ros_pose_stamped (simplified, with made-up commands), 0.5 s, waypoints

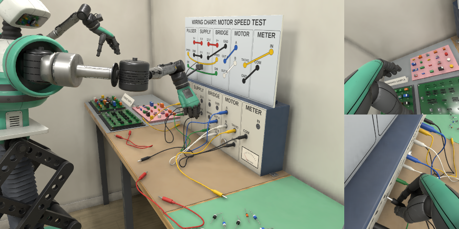R 610 -376 113, 40 20 -89, -32 -88 -34, 0, tips 14 36 125, 16 59 126, 7 43 71, -10 41 64, -21 40 58. L 511 113 353, 0 0 -100, -100 0 0, 96, tips 15 12 123, 21 -106 124, 4 -106 125, -13 -107 122, -28 -104 102. Base. Camera -320 -1164 510, 67 67 -31, 70 -71 -1
right_pose: {position: {x: 0.6096, y: -0.3756, z: 0.1130}, orientation: {x: -0.953, y: 0.194, z: -0.181, w: 0.144}}
right_gripper: {position: 0.0003}
right_thumb: {thumb_x: 0.0142, thumb_y: 0.0359, thumb_z: 0.1250}
right_index: {index_x: 0.0160, index_y: 0.0591, index_z: 0.1264}
right_middle: {middle_x: 0.0067, middle_y: 0.0433, middle_z: 0.0710}
right_ring: {ring_x: -0.0099, ring_y: 0.0409, ring_z: 0.0637}
right_little: {little_x: -0.0209, little_y: 0.0397, little_z: 0.0576}
left_pose: {position: {x: 0.5113, y: 0.1130, z: 0.3534}, orientation: {x: 0.707, y: -0.707, z: 0.002, w: 0.000}}
left_gripper: {position: 0.0960}
left_thumb: {thumb_x: 0.0151, thumb_y: 0.0120, thumb_z: 0.1231}
left_index: {index_x: 0.0211, index_y: -0.1057, index_z: 0.1242}
left_middle: {middle_x: 0.0040, middle_y: -0.1062, middle_z: 0.1253}
left_ring: {ring_x: -0.0125, ring_y: -0.1069, ring_z: 0.1216}
left_little: {little_x: -0.0281, little_y: -0.1044, little_z: 0.1022}
base: {forward: 0.0000, left: 0.0000, turn_left: 0.000}

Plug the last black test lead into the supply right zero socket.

right_pose: {position: {x: 0.6102, y: -0.3778, z: 0.1195}, orientation: {x: -0.954, y: 0.214, z: -0.151, w: 0.147}}
right_gripper: {position: 0.0000}
right_thumb: {thumb_x: 0.0188, thumb_y: 0.0661, thumb_z: 0.1120}
right_index: {index_x: 0.0217, index_y: 0.0277, index_z: 0.1110}
right_middle: {middle_x: 0.0067, middle_y: 0.0433, middle_z: 0.0680}
right_ring: {ring_x: -0.0099, ring_y: 0.0409, ring_z: 0.0599}
right_little: {little_x: -0.0206, little_y: 0.0399, little_z: 0.0563}
left_pose: {position: {x: 0.5121, y: 0.1122, z: 0.3530}, orientation: {x: 0.707, y: -0.707, z: 0.000, w: 0.000}}
base: {forward: 0.0002, left: 0.0000, turn_left: 0.001}
